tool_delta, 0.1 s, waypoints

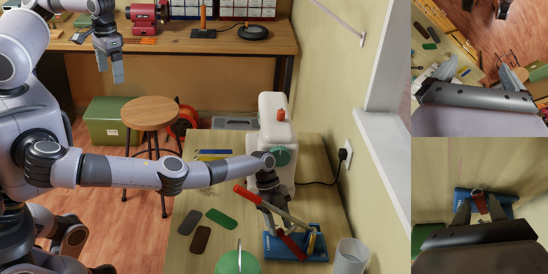R 219 913 857, 28 87 -40, 89 -7 45, 42. L -284 542 1129, 0 100 0, -60 0 80, 94. Camera 950, 0 57 82, 100 0 0

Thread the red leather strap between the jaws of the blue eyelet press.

R495498460496507491501 L500500500
